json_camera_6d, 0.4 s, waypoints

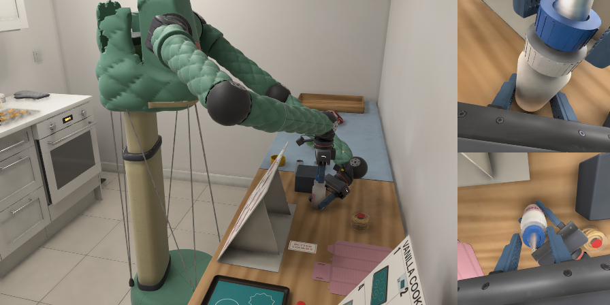R 344 92 1481, 1 93 37, 14 -37 92, 42. L 337 190 1519, -77 63 -13, -42 -33 84, 49. Base. Camera 774, -2 -93 -37
{"right": {"position": [0.344, 0.092, 1.481], "rotation": [-0.990, -0.044, 0.138, 0.144, -0.370, 0.918], "gripper": 0.042}, "left": {"position": [0.337, 0.190, 1.519], "rotation": [-0.486, -0.702, -0.520, -0.422, -0.333, 0.843], "gripper": 0.049}, "base": [0.000, 0.000, 0.000]}

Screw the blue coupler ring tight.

{"right": {"position": [0.343, 0.091, 1.481], "rotation": [-0.726, 0.265, -0.635, -0.688, -0.260, 0.678], "gripper": 0.042}, "left": {"position": [0.338, 0.190, 1.519], "rotation": [-0.486, -0.702, -0.520, -0.422, -0.333, 0.843], "gripper": 0.039}, "base": [0.000, 0.000, 0.000]}
